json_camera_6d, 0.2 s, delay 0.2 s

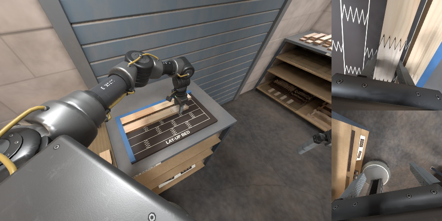R 509 154 419, 0 66 75, 88 36 -32, 110. L 80 -16 828, 0 66 75, -47 -66 58, 47. Base. Head 29 49. Camera 647, 0 -66 -75
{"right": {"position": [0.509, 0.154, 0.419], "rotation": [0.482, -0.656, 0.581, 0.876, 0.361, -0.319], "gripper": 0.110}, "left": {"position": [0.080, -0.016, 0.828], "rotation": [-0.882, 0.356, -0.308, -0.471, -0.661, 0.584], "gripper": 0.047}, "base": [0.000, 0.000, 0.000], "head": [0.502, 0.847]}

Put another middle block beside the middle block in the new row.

{"right": {"position": [0.506, 0.153, 0.418], "rotation": [0.482, -0.658, 0.579, 0.876, 0.360, -0.320], "gripper": 0.110}, "left": {"position": [0.070, -0.012, 0.826], "rotation": [-0.881, 0.346, -0.323, -0.473, -0.660, 0.584], "gripper": 0.033}, "base": [0.000, 0.000, 0.000], "head": [0.502, 0.847]}
